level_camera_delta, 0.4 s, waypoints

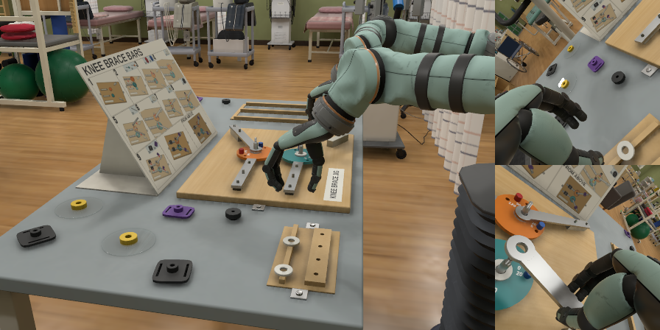R 173 342 1121, 3 100 3, -74 0 67, 17, tips 13 24 104, 18 54 105, 3 54 105. L 73 312 696, 0 100 0, 97 0 -22, 38, tips 13 -14 105, 21 -64 105, 6 -65 106. Base. Camera 432, 0 37 93, 100 1 0

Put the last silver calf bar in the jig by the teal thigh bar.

R501506501501499499485t501511497i500494498m500495498 L500500500500500500501t500500500i500500500m500500500 B500500500
